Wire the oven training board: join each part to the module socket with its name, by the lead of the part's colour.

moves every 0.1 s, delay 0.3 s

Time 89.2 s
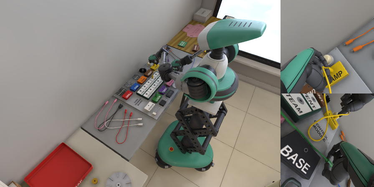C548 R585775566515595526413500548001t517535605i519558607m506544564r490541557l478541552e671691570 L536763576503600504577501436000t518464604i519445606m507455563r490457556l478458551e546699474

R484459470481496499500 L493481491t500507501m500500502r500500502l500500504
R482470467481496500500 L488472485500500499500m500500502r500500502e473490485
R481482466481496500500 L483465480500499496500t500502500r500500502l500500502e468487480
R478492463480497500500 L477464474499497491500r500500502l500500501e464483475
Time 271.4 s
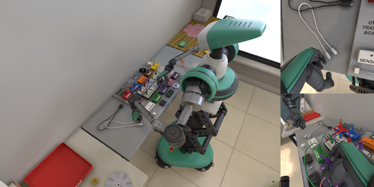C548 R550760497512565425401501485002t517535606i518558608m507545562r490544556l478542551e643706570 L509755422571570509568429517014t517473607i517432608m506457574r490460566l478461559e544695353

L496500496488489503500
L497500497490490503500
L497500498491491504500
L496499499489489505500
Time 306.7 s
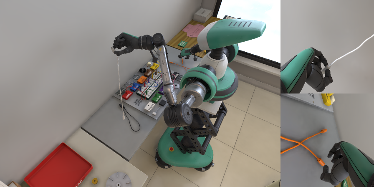C548 R610771603508590543401500517014t517527606i517567608m507544574r490540566l478539559e686665563 L470624422412522458541490409002t517466606i519443608m506455563r490457556l478458551e541654354

L511547510504499480500
L513539513504499480500
L516535515504499480500
L519533517505499480500
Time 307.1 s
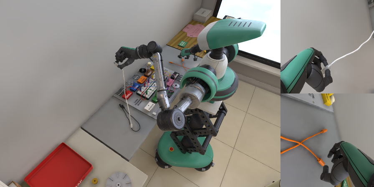C548 R610771603508590543401500517014t517527606i517567608m507544574r490540566l478539559e686665563 L473647425422547459538484409002t517466606i519443608m506455563r490457555l478458551e535665356

L522536519506499479500
L523540520506500479500
L523543520506500480500
L524545521506500480500
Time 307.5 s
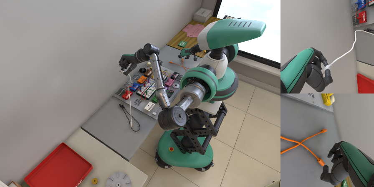C548 R610771603508590543401500517014t517527606i517567608m506544574r490540566l478539559e686665563 L480663431438568461534478409002t517466606i519443608m506455563r490457555l478458551e536660356

L524545520506499480500
L525545519507500480500
L525545519507500481500
L524546519508500481500
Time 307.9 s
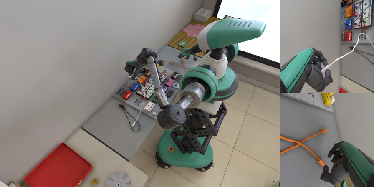C548 R610771603508590543401500517014t517527606i517567608m507544574r490540566l478539559e686665563 L491684440463587467527476407002t517466606i519443608m506455563r490457555l478458551e535659357

L524547518507500481500
L524548518508501481500e494526503
L523547516508501481500e497522501
L523547516508501481500
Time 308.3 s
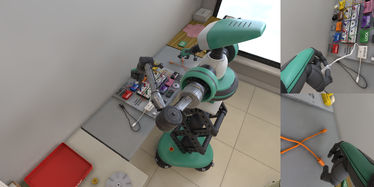C548 R610771603508590543401500517014t517527606i517567608m506544574r490540566l478539559e686665563 L502703448489596475521478405002t517466606i519443608m506455563r490457555l478458551e532669358

L522547515508501481500
L521545515508502482500
L518540512508502482500
L515535510508502482500
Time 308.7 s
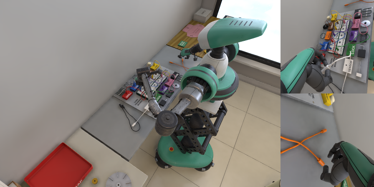C548 R610771603508590543401500517014t517527606i517567608m507544574r490540566l478539559e686665563 L513722455515598484514482403002t517466606i519443608m506455563r490457555l478458551e531680359

L512529507508502482500
L509524505508502482500
L505524502508503482500
L502527500508503482500t502491496i501509494
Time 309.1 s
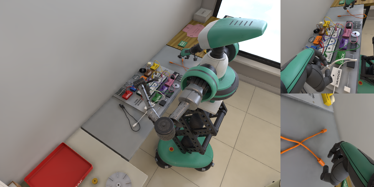C548 R610771603508590543401500517014t517527606i517567608m507544574r490540566l478539559e686665563 L520736459536593492508489401002t517466606i519443608m506455563r490457555l478458551e533692361

L499531498508503482500
L498533498507503484500
L499530498505503489500
L500523499502502494500
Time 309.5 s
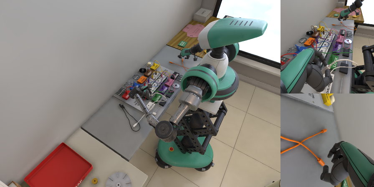C548 R610771603508590543401500517014t517527606i517567608m507544574r490540566l478539559e686665563 L524748461561579501501500400002t518466606i518443607m506455563r490457555l478458551e537708366

L500514500
hold
hold
hold
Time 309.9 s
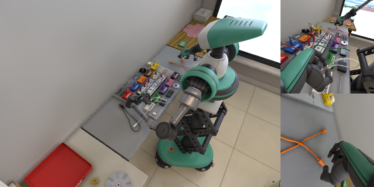C548 R610771603508590543401500517014t517527606i517567608m507544574r490540566l478539559e686665563 L524759461573569502498505400002t518466606i518443607m506455563r490457555l478458551e538715371

hold
R499505499 L500504497
R499511498 L499509494
R499515499 L499511495
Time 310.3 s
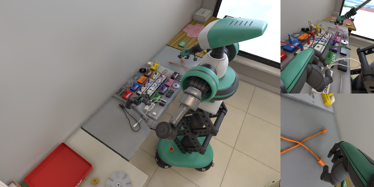C548 R610771603508590543401500517014t517527606i517567608m507544574r490540566l478539559e686665563 L524759461572569502498505400002t518466606i518443607m506455563r490457555l478458551e538715371

R499516499 L500509499
R499514500 L501507502
R500510500 L501506503
L501505502
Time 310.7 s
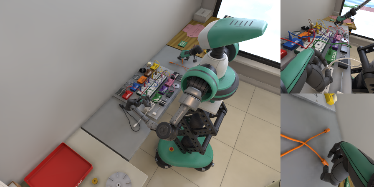C548 R609776603508590543401500517014t517527606i517567608m507544574r490540566l478539559e684669565 L523763459572569502498505400002t518466606i518443607m506455563r490457555l478458551e539716372

R501502500 L501504501
R501502499500499500500 L499502500
L497501500
L494500499
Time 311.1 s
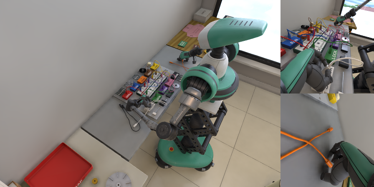C548 R609779603507590543401500517014t517527606i517567608m507544574r490540566l478539559e683671565 L524765460572569502498505400002t518466606i518443607m506455563r490457555l478458551e539717372

L492500499
L491501498
L491501498
hold
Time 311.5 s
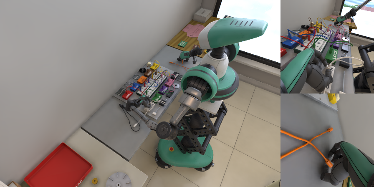C548 R609779603507590543401500516014t517527606i517568607m507544574r490540566l478539559e684671565 L522765460572569502498505400002t519466606i518443607m506455563r490457555l478458551e539717373

hold
hold
Ri500499501
hold
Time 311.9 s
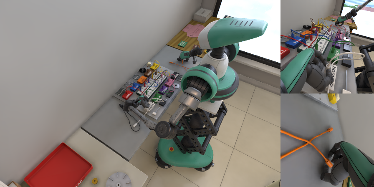C548 R609779603507590543401500516014t517527606i517568607m507544574r490540566l478539559e684671565 L520765460572569502498505400003t520466606i518442607m506455563r490457555l478458551e538718374

hold
Lt498491495
hold
Rt501505500i501495500 L498501499500500503500
R500501500 L498501499500499508500
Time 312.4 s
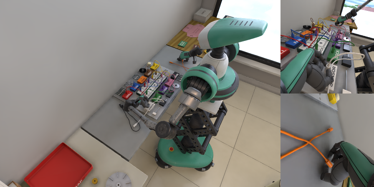C548 R609779603507590543401500516014t517527606i517567608m507544574r490540566l478539559e684671565 L520765460572569502498505400003t520466606i518442607m506455563r490457555l478458551e538718374

Rt500504500i500495500 L498502499500499510500
Ri500497500 L499503499
R501501499t500501500 L500504500
Rt500499500i500500501 L500504500
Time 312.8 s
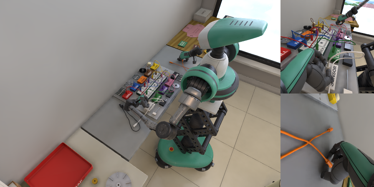C548 R609779603507590543401500516008t518531606i518563607m507544574r490540566l478539559e684671565 L519765460568574503499506400003t520466606i518442607m506455563r490457555l478458551e538717373

Rt501502499i501496499m500500499r500500499l501500499 L500504500
Rt501506497i502492497m500500497r500500497l501500497
Rt501509495i502489495
R500500500t500504498i500495498m500500497r500500497l501500497
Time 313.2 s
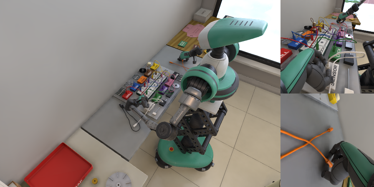C548 R609779603507590543401500516006t517532606i518562607m507544574r490540566l478539559e684671565 L519766460565576503499506400003t520466606i518442607m506455563r490457555l478458551e539716372

Rt500505498i500494498m500500497r500500497 Lt497491495i502510495
Rt500504499i501496499m500500497l501501498 L501502500
Rt500501499i500497499m500500497r500500497l500500498
Rm500500497l500500498
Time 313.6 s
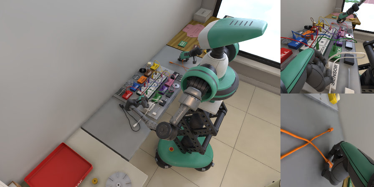C548 R609779603507590543401500516002t518534605i518558607m507544570r490540562l479539556e684671565 L519766460565576503499506400003t519466606i518442607m506455563r490457555l478458551e539716372

R499499500t500501499m500500497r500501497l500500498
R499495500t500503499i501495498m500500497l500501498
R500494500
Rm500501498r500501499l500501499
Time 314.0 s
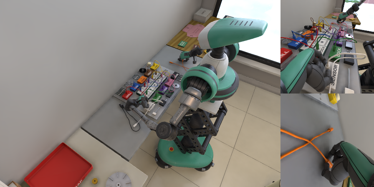C548 R609779603507590543401500516002t518534605i518559607m507544566r490540559l479540553e684671565 L519766460565576503499506400003t519466606i518442607m506455563r490457555l478458551e539716372

R500499500
hold
Rr499501499l500501499
hold
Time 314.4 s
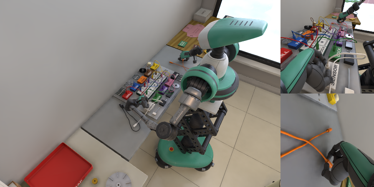C548 R610777603507590543401500516002t518534605i519558607m507545563r490542557l478541551e684670565 L519766460565576503499506400003t519466606i518442607m506455563r490457555l478458551e539716372

hold
L501501500t498495498i501506497
L501501500500500501500t500499500i500501500
L502500500499500508500t500501500i500499500
L502500499498500516500t500502500i500498500
L503500499498500520500t500503500i500498500
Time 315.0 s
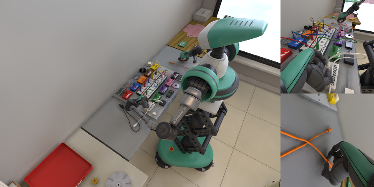C548 R609777603507590543401500516002t518534606i519558607m507545563r489542556l478542551e684670565 L519766460565576503499506400003t518466606i518442607m506455563r490457555l478458551e539716372

R500499500 L503499499498500521500i500498500
L503494500498500521500t500501500i500498500m500500501r500501501l500500501
L503488500498499520500m500501505r500502504l500502504
L502482500498499516500t499500500i499499500m500500506r500503505l500501503
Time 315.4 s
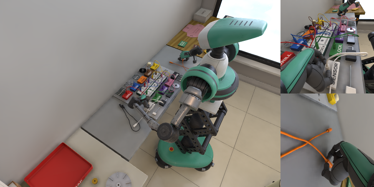C548 R609777603507590543401500516002t518534606i519558607m507545563r489542556l478542551e684670565 L519767459544590502498503400007t519469606i518439607m506455563r490457555l478458551e540710365

L501481500499500510500m500500506r500501506l501502505
L500487501500500505500i500499500m500500505l501500503
L500495501500500502500m500500502r500500502l500500503
Lm500500502r500500502l500500502
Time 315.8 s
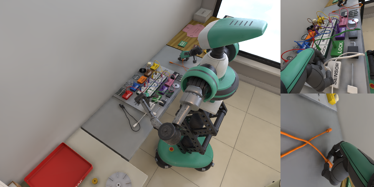C548 R609777603507590543401500516002t518534606i519558607m507545563r489542556l478542551e684670565 L519762459523597500499500400008t518469606i518438607m506456568r490460560l478460554e539702360

Lm500500502r500500502
Lr500500502
L500500499500500502500m500501502r500500502l501501501
L501499498500500506500t500497499i500503499m500501500r500500501l501500500
L502499498500500509500t500498500i500502500m500500501l501500501
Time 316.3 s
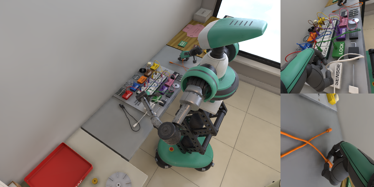C548 R609777603507590543401500516002t518534606i519558607m507545563r489542556l478542551e684670565 L519760459520598500499500400008t518469606i518437607m506456572r490460564l478460558e539699359

L502501500500500511500t500496501i500504501
L502503500500500509500i501504501
L501505500t500497500
L500505501t500498500i500502500
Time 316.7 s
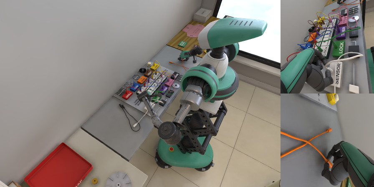C548 R609777603507590543401500516002t518534606i519558607m507545563r489542556l478542551e684670565 L519760459512599500499500400005t518467606i518439607m506457574r490460566l479461559e539695357

L498505501t500499498i500504498m500500499r500500499l500500499
L499505501t500501500i500501500m500501500r500500501l500501500
L500508500t500500499i500502499r500500501
L500511500t500498499i500503499m500500498r500500498l500500498
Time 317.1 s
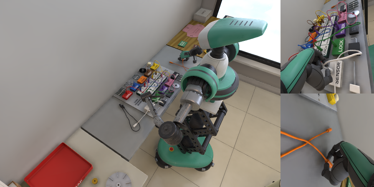C548 R609777603507590543401500516002t518534606i519558607m507545563r489542556l478542551e684670565 L519761459506600500499500400000t518464606i519442608m506456574r490460566l479461560e539696357

L500514499t500497500m500500497
L500514498i501504499m500500497r500500497l501500497
Lt501496500i501505499m500500497r500500497l501499497
Lt501495500m500500497r500500497
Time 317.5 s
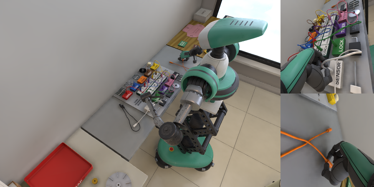C548 R610777603507590543401500516002t518534606i519558607m507545563r489542556l478542551e684670565 L519763460505600501499501400000t518464604i519444606m506457573r490460565l479461558e540698358

Lt501494499i501506498m500500497r500500497l500499498
Lm500500497r500499497l500499498
R499498501t500504499i501494497r500501500 Lt500495499i500505498r500500498l500500499
R499488501500501500500t500505498i501493496 L500504499t500498500i500502500m500500501r500500501
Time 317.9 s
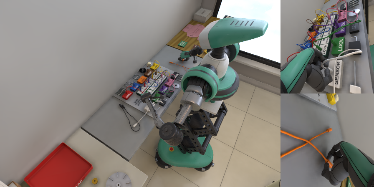C548 R610777603507590543401500516002t518534606i519558607m507545563r489542556l478542551e684670565 L519764460505600501499501400000t518464604i519444606m506457569r490460562l479460555e540698358

R498475501499502501500i501492496 L499499499t500501500i500500501m500500502l500500501
R496460500496505505500t500506498 L496497499t500502500i500499500
R495450499493509508500 L493495499t500501500i500499500
R491451496491512511500t500507497i502491495 L491489499t500501500i500498500r500500501l501500501
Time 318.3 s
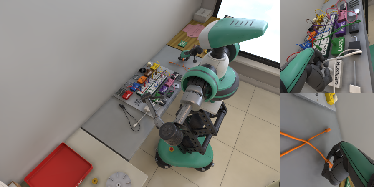C548 R610774603507590543401500517002t518534606i518558607m507545563r490543556l478542551e684669564 L519764459505600500499500400000t518464604i519444606m506457568r490460560l479460554e540698357

R486460492491513511500t500509496i502490494 L489482499t500507503i499492501m500500503r500500502l500500502
R479477487490513512500t501511495i503489493 L483473498499498501500t499507502i498490501m500500504
R474491483490513512500t500506498i501492496m500500499r500500499 L478470496498496503500t499506502m500500504r500500502l500500502
R468499476490513512500t501507497i500492495 L474475492496490506500i499496501r500500502
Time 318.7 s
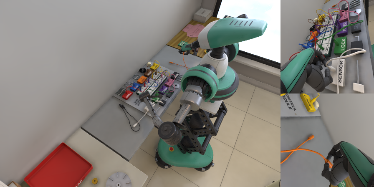C548 R606754601500595532406489533002t518534606i518558607m507545563r490543556l478542551e689655559 L515759459506600500499500400004t518467604i519441606m506457569r490460562l479460555e538696358

R465499472491514511500t501506498 L474487488495486508500m500500502r500500502l500500502
R463499467491514511500 L475501484494484509500r500500502e504493495
R462499465491514511500t501508497i501491495 L477512479494484509500e513512494
R462498463491513511500t501510495i501489493 L480519475494483510500l500501501
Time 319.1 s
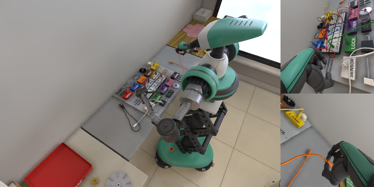C548 R595752594491597522415481549002t517534606i519558608m507545562r490543556l478542550e689659560 L507750457500600497509497400013t517473606i517433607m506457573r490460564l478460557e536689357

R463497462492513512500t502511494i502488492 L484521470494483511500l501501501
R464497461492514512500t502513493i503487491 L488517464495483511500
R465497460491514512500t501509496i502490494 L492513458495483511500
R467497459491514511500t501507497i502492495 L496511453496483512500
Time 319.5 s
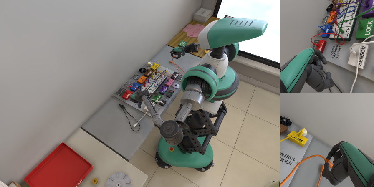C548 R577751577477597512432475569002t518534606i518557608m507545562r490543555l478542550e681673567 L496756446488598487535492407013t517473606i517433608m506457574r490460566l478461559e542691353

R469497458492514511500t501508497i502491495 L500511453496483512500
R470496456492514511500t501506498i502492496 L503515460496483512500
R470495456492514512500i501492495e455544498 L505518471496483511500
R471496456492514511500e452544492 L505518484497488508500
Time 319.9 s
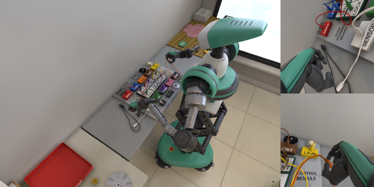C548 R563750561464593507451475584002t518534606i519557608m507545562r490543555l478542550e668689571 L493761428477595478557495418013t517473606i517433608m506457574r490460566l479461559e563701348

R472496457492514511500e452543486 L503516494498493505500
R475495459492514511500e456540480 L501510499
R479497462492514512500e460536477
R483499467492514512500
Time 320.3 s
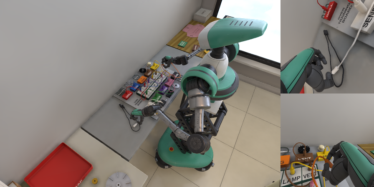C548 R550747544450586505473478594002t518534606i518557608m507545562r490543555l478542550e650707568 L494767420471591470571500429013t517473606i517433608m506457574r490460566l479461559e576709350

R486502471492514512500t500508496i501493496
R490509477492514511500
R493517481492514512500
R496524486493513512500
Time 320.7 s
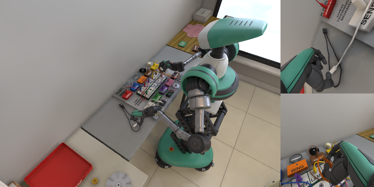C548 R543746532439579507492485599002t518534606i518557608m507545562r490543555l478542550e638717561 L494769420470591470571500430013t517473606i517433608m506457574r490460566l479461559e577710351

R498527491493512511500e506523472
R500525495495509507500e512521475
R501520498e513516480
R501511500500501501500
